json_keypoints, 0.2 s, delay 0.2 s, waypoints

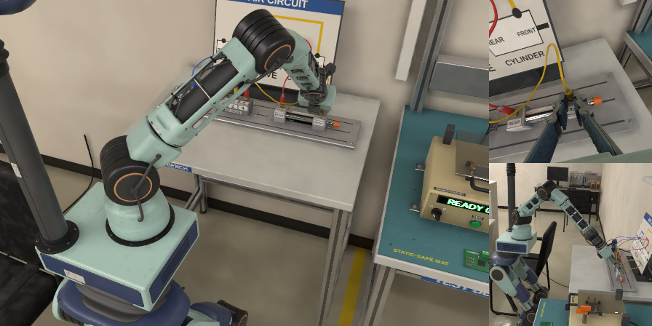R 695 -225 88, 69 4 -72, 6 -100 0, 13. Camera -519 -489 911, 70 30 -65, 39 -92 -1
{"arm": {"points": [611.8, -230.1, 174.5, 693.8, -208.6, 88.0, 696.0, -241.3, 88.1]}}

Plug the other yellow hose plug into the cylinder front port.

{"arm": {"points": [611.1, -230.2, 173.8, 693.4, -201.5, 88.0, 696.4, -248.3, 88.1]}}
